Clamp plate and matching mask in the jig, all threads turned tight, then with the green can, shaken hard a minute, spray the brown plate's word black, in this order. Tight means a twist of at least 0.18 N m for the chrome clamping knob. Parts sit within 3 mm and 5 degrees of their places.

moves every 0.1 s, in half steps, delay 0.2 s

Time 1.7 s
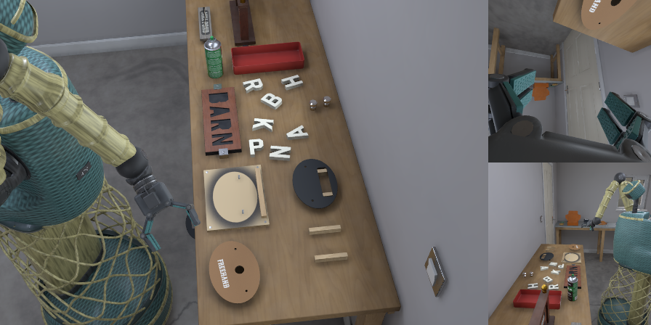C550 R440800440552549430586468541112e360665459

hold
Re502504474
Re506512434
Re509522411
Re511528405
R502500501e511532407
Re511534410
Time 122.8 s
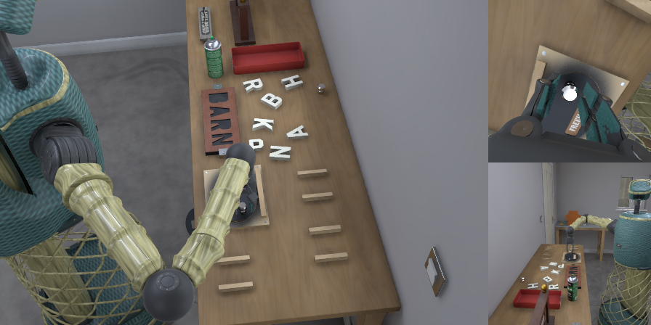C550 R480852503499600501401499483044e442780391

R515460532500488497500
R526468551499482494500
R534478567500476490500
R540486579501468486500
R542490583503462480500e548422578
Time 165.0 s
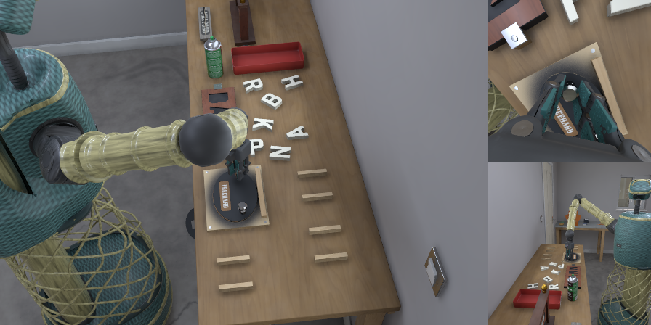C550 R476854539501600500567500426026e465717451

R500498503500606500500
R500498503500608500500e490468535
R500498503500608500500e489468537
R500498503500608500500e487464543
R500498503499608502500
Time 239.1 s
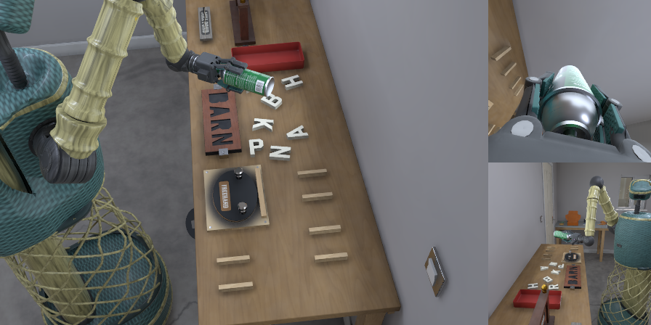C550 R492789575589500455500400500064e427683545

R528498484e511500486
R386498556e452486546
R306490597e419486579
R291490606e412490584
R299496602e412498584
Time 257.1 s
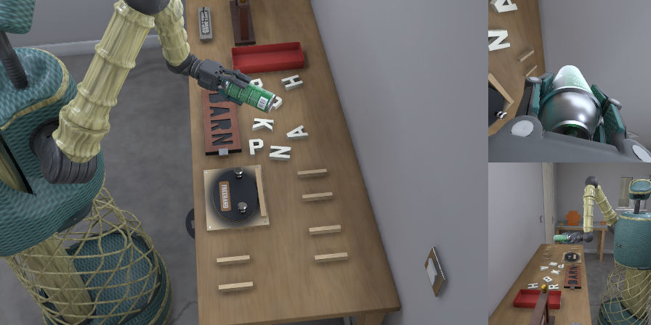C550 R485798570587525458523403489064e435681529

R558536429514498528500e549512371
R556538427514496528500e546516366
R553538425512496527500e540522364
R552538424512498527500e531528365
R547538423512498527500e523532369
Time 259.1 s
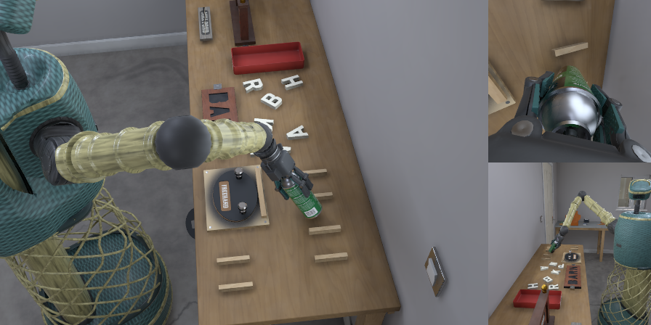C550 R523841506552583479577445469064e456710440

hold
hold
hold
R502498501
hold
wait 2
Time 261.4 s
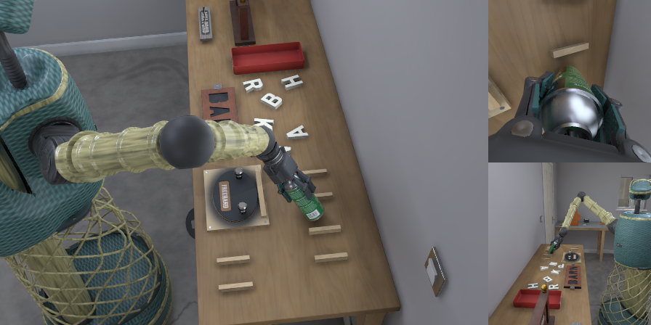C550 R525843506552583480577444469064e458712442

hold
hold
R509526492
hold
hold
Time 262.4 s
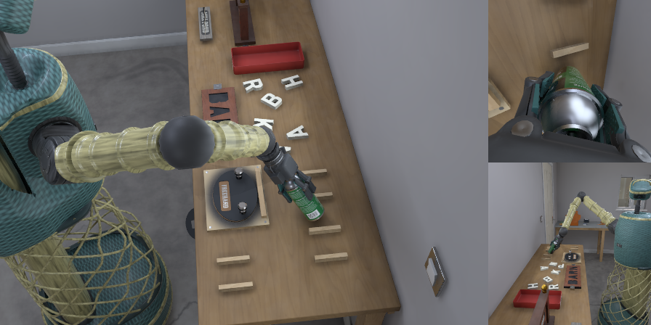C550 R525844506552583480577444469064e458712441

R509528492500496500500
R507528491500496500500
R507528491500496500500
R509528492499496502500
R509528492499496502500
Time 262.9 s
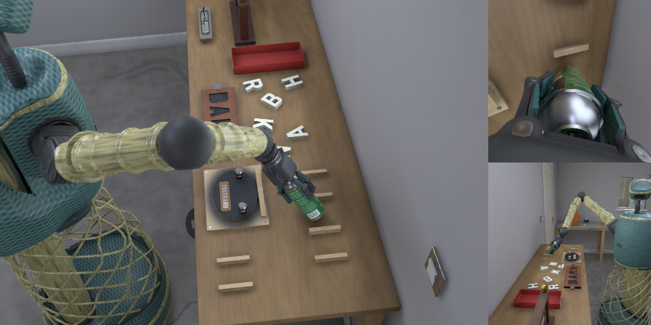C550 R525844506555581481577442473064e457712440

R507528491499496502500
R507528491499496502500
R507528491499496502500
R507528491499496502500
R507528491499496502500
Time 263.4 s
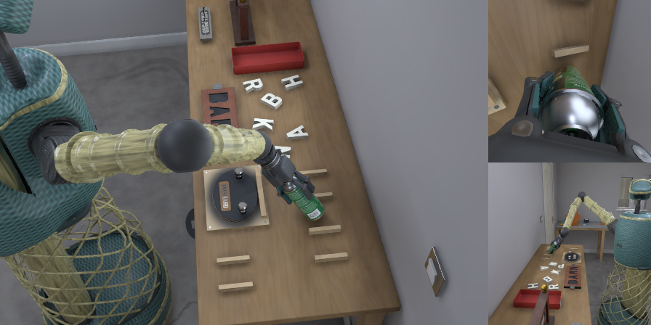C550 R525844506557581483577441476064e457712439

R509530492499496502500
R509530492498496503500
R507528491499496504500
R507530491500496503500
R507530491499496502500
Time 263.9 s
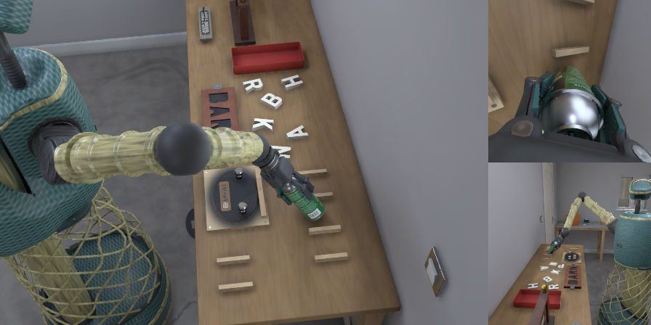C550 R524844505558580485577440480064e456713438

R507530491498496503500
R509530492499496504500
R506530492499496504500
R506530492498496503500
R507530491499496504500
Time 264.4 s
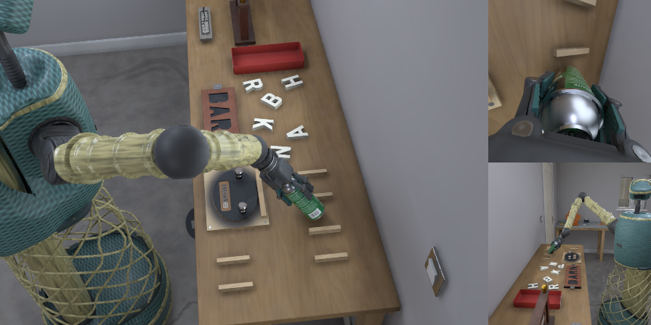C550 R524844505560579488577439483064e455713435

R507530491499496504500
R507530491499496504500
R507530491499496504500
R507530491499496504500
R507530491498496506500
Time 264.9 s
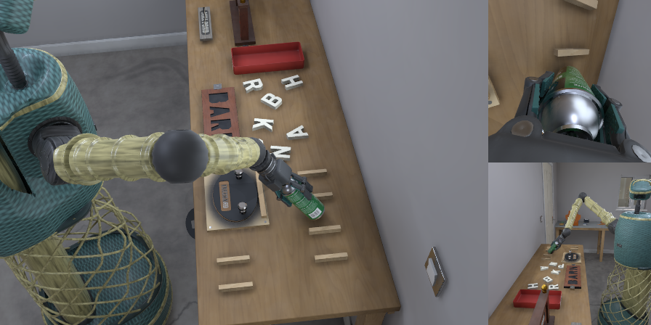C550 R524844505562578491577437486064e454714433

R509530492498496506500
R508532493496496505500
R506532492498496503500
R507530491499494504500
R509530489499494507500
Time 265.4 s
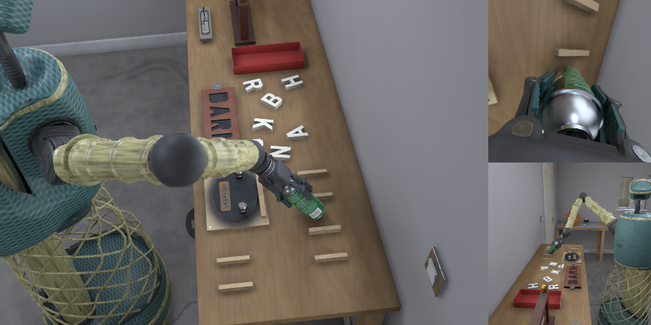C550 R523844504563577493576436490064e454715432

R509530492499496507500
R508532493498498506500
R508532493496498505500
R508532493498498506500
hold
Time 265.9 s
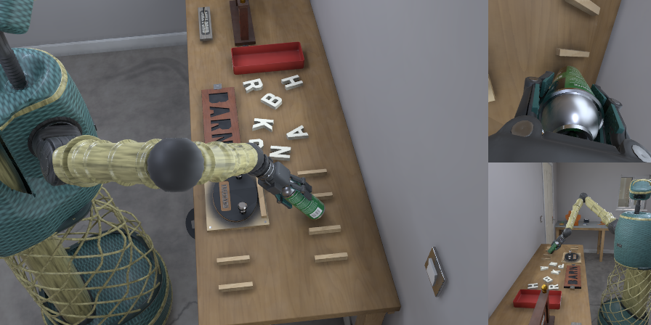C550 R523845504564577496576436494064e453715430

hold
R506528492
R501520493
R498512493
R495508494
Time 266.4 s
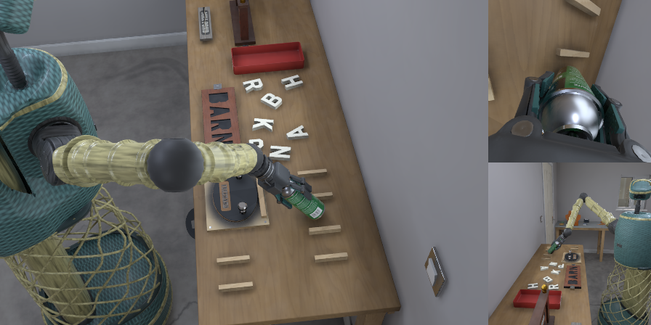C550 R523845504564577497576436494064e452715429

R494506495
R494504498
hold
hold
R498508499499500504510
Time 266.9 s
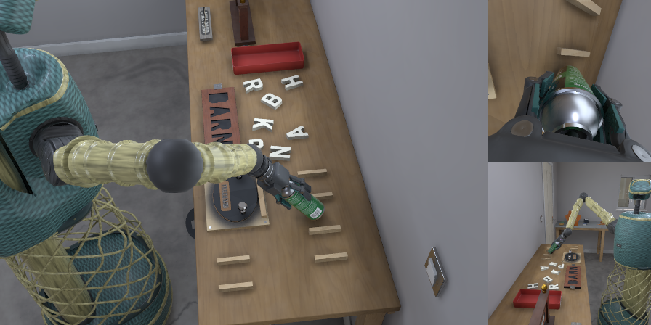C550 R523844503563577496577436494064e451713429

R497506498
hold
R500502500
hold
R499500502500500500490
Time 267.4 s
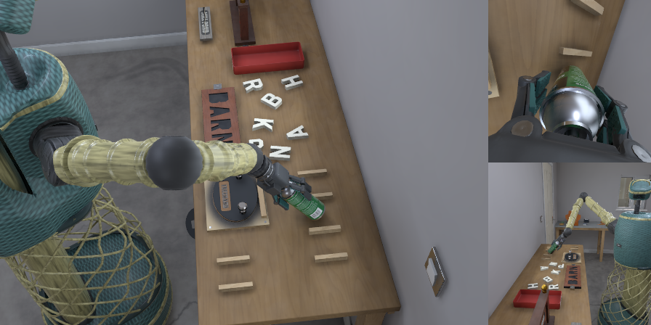C550 R522845503562578496578438495074e451713430

R499500502500500500460
R500500500500500500460
R497504500499502502460
R497502500499502502490
R497502500500500503490
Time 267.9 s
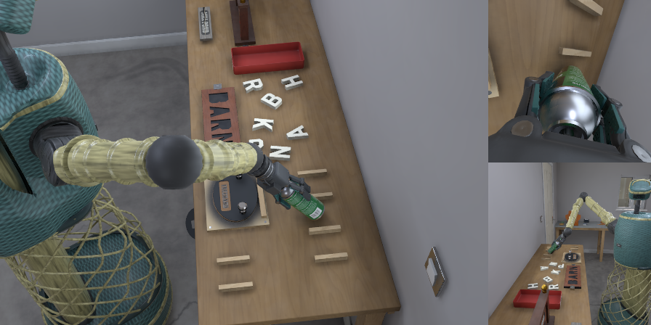C550 R522844503563578496578437495064e451713430

R498502499500500503490
hold
hold
hold
hold
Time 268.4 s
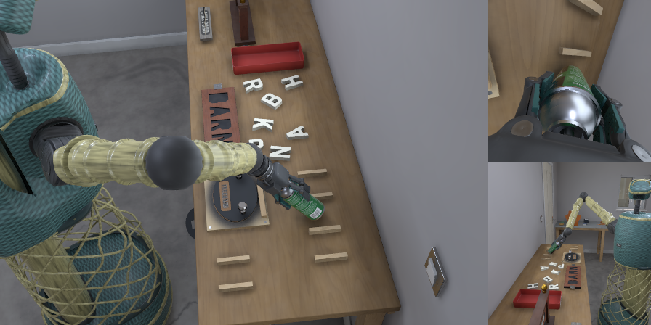C550 R522844503563578496578437494064e451713430

R500494500500500500500
R499486502499500502500
R497468508
R492452517500502500500
R484442531502508501500
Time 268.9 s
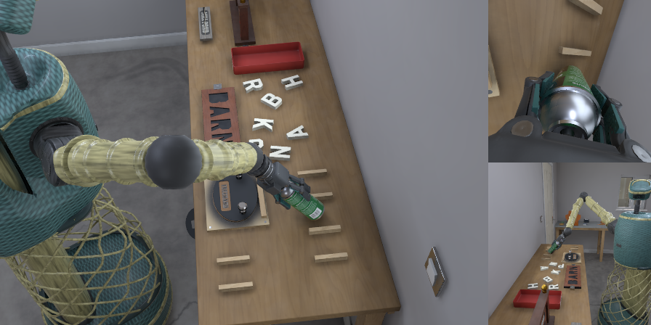C550 R522843503562579496578438494064e449709431

R479444547500512503500
R474454566499514504500e501456567
R469464580499518504500e512464580
R464470586501524506500e516466593
R460474591502528507500e516470601
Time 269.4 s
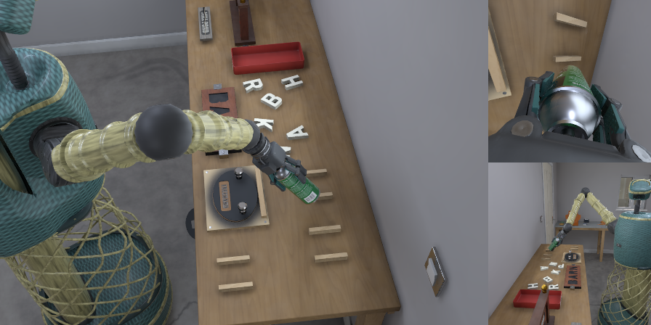C550 R517829515559580490579440487064e448698446

R459478595504530508500e516474603
R460482598504532508500e515482605
R460484598505536509500e514488602
R460486598507540511500e512494598
R460486598509540507500e512498593
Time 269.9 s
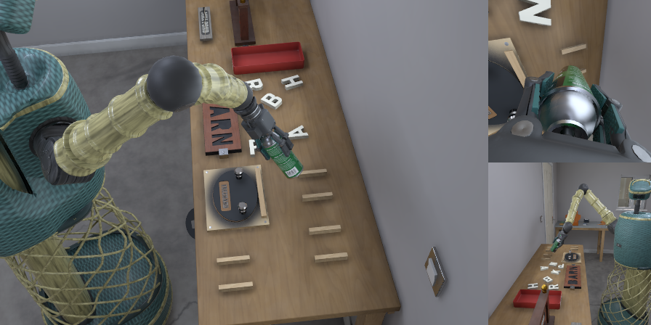C550 R507824540548585477576447463064e452691474

R458488599512542504500e508500585
R460490598517544501500e503500578
R461492599521544499500e499500570
R461492599524544498500e498502562
R460494598527546498500e497502556
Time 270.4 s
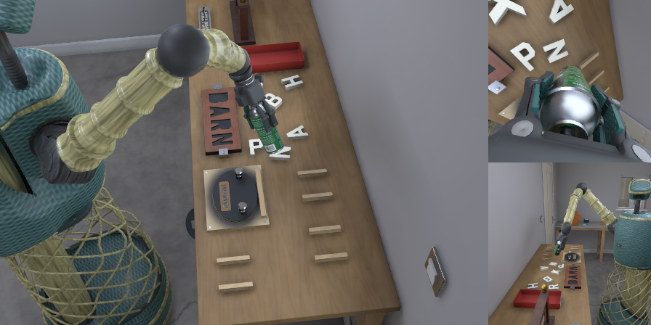C550 R496821566533590471557457430064e454691497

R461494599528546499500e498502549
R461496599532546502500e497504546
R461496599532546502500e497504540
R460496601533544503500e497504540
R460498601531544506500e495506542
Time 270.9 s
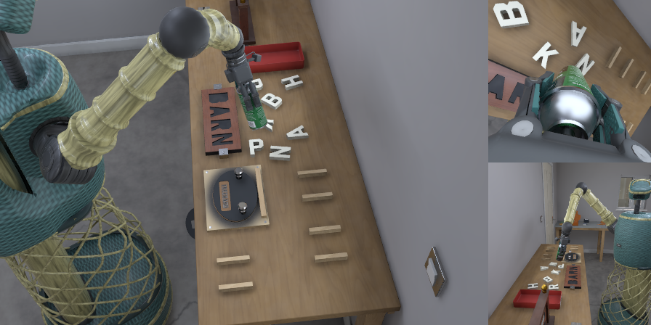C550 R485820593522596483522478405064e453692512

R461498599528544506500e496510548
R462500597524544508500e496512550
R461502599521542512500e496516558
R461502599516540512500e495520565
R461502599511540511500e490522571
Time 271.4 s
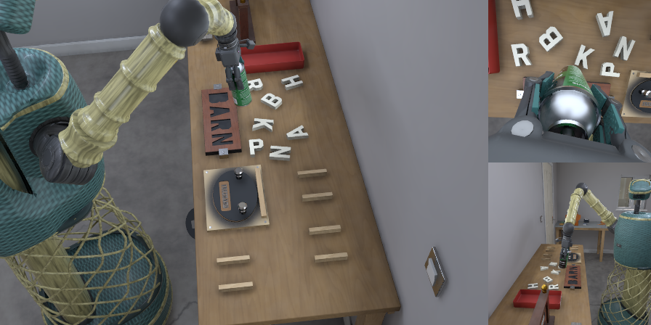C550 R474820620513599500482502402064e452694526

R462506597507540511500e486522577
R462508597504538511500e482524582
R462510597502536507500e477526586
R462512597501534506500
R465516594499530504500
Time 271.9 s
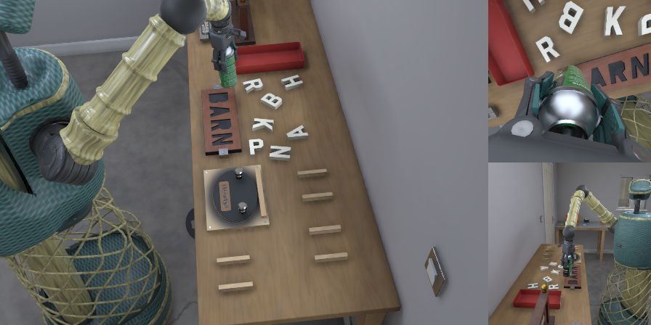C550 R464822647503600504448504415064e447701548

R466520590499526502500e465534584
R468530584500522500500e466538580
R471538574501518498500e469540572
R479544557501514498500e477540558
R485548539501508498500e486536545
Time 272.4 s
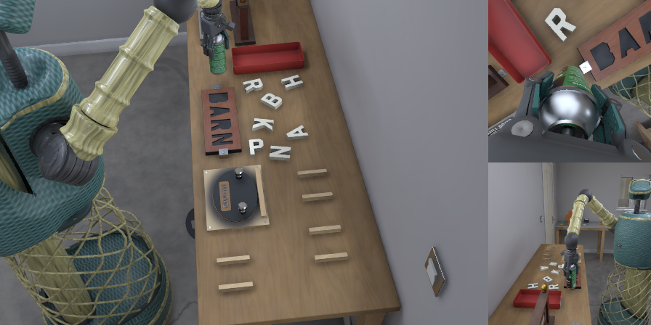C550 R454829672500600502428501431064e439711571

R494544518501504498500e495528529
R499536504e501520516
R501522498
R501512498
R501504498
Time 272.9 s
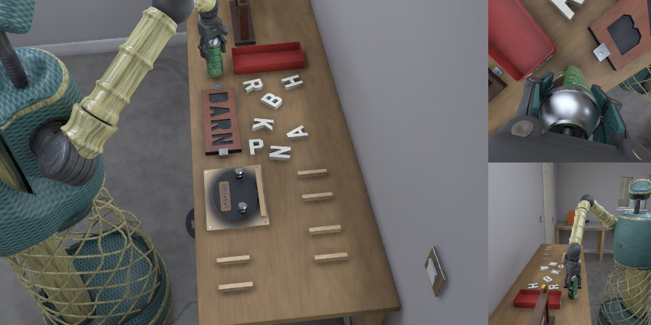C550 R451841679501600502424502435064e437719578

hold
hold
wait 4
R500498497
hold
R500498500
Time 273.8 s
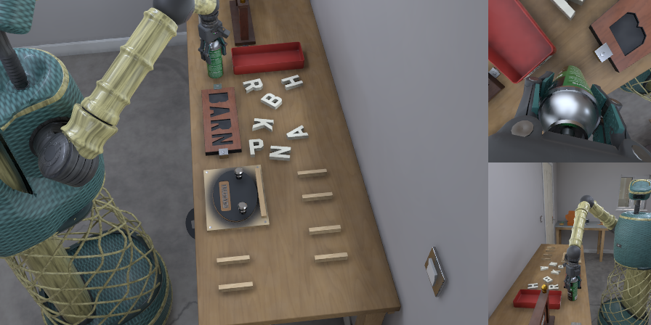C550 R451842679501600502424502435064e437719578

hold
hold
R498500499
R498504499
R498508499
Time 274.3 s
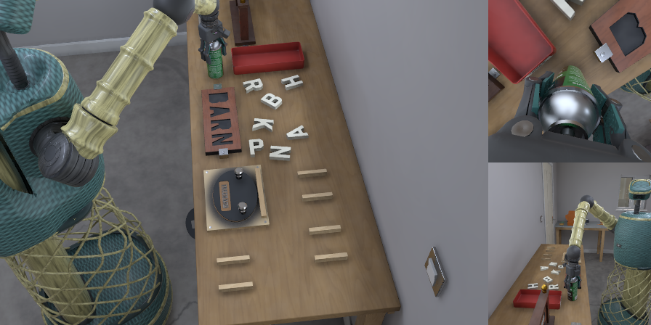C550 R452843679502600502424503435064e437719579

R500498500
hold
hold
hold
hold
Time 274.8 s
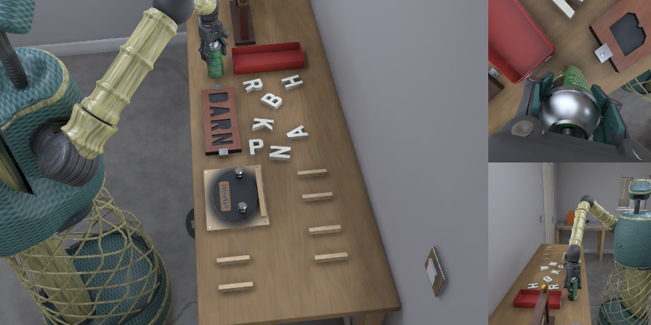C550 R452843679502600502424503435064e437719579

hold
R500500500500500500540
R500500500500500500540
R500500500500500500540
R500500500500500500523
hold
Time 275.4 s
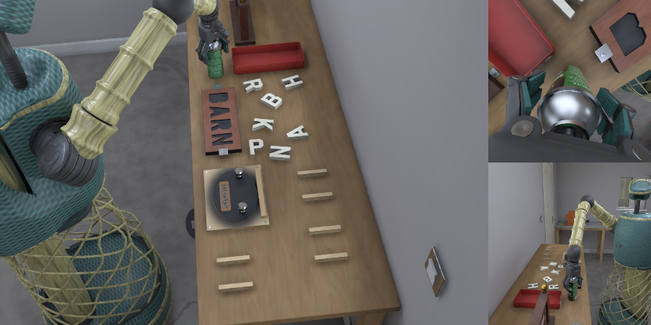C550 R452843679502600502424503435108e437719579

hold
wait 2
R498494499
R498484499
R500470500
R500450500
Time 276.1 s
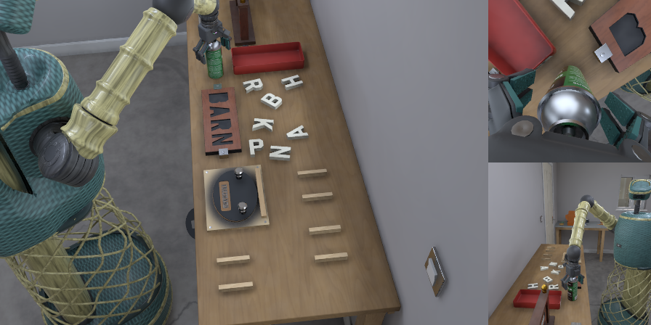C550 R451841679502600502424503435112e437718578

R500430500e494468478
R500416500e495464474
R498414496503500500500e492456468
R493416487507500498500e486442456
R486422469513500493500e481426440
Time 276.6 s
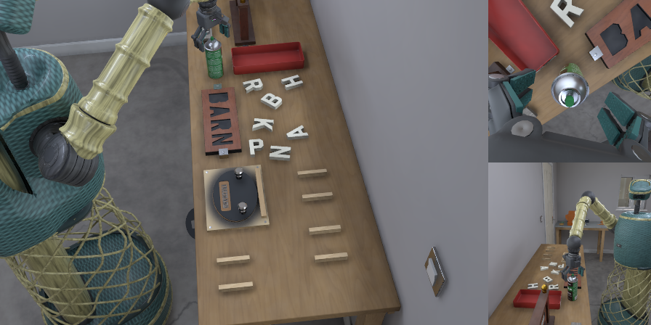C550 R451823678502600503424504435112e435709572

R478428450524500488500e468406417
R472434438531500486500e455398404
R469444433532500485500e444402409
R473456441528500486500e440418423
R481472460520500490500e454446449
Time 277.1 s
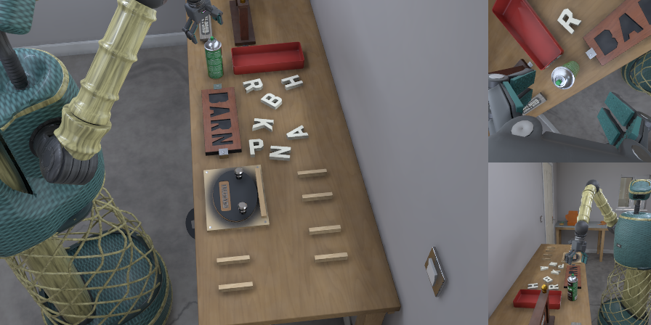C550 R445804665513596526426527438112e424684551

R489484479511500496500e472472471
R497494490
hold
R500502500500500500500
hold
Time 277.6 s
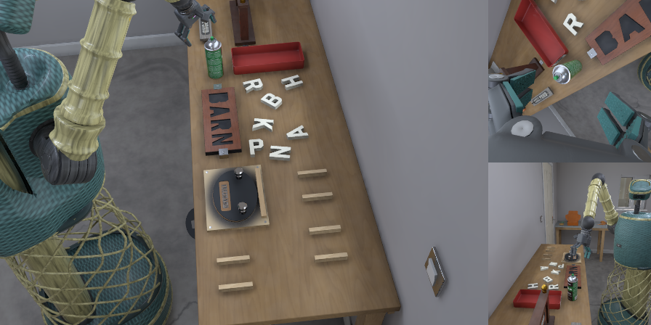C550 R442800659518592536428537442112e417676543

hold
hold
hold
R499500502
R499500502
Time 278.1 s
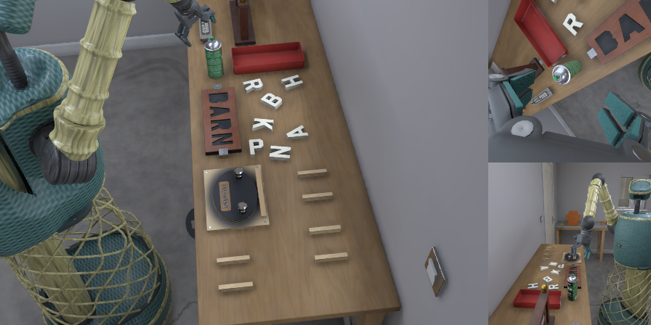C550 R442800659518592536428537442112e416676543

hold
hold
hold
R500500500
hold
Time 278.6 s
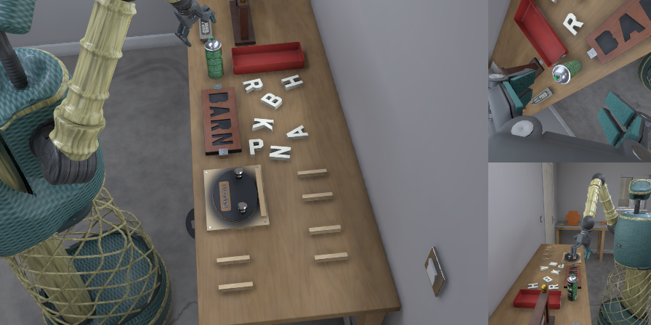C550 R442800659518592536428537442112e416676544

hold
hold
hold
hold
hold
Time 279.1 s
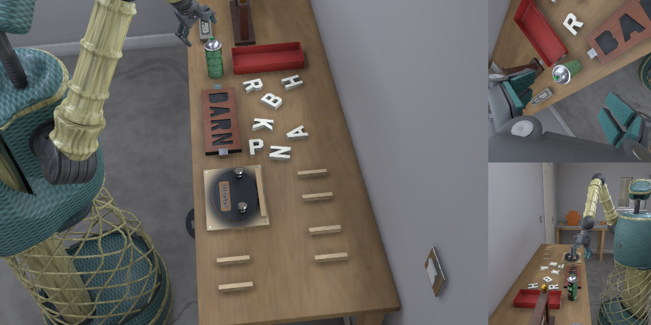C550 R442800659518592536428537442112e416676544

hold
hold
hold
hold
hold
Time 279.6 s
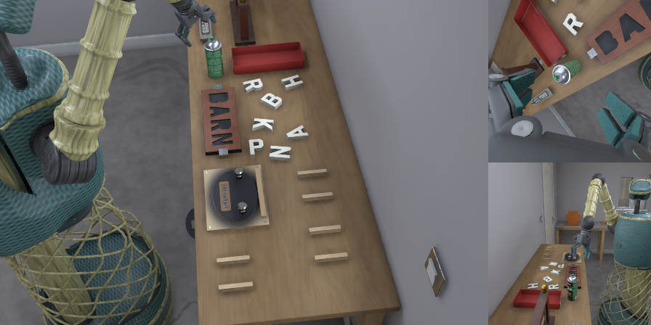C550 R442800659518592536428537442112e416676544

done
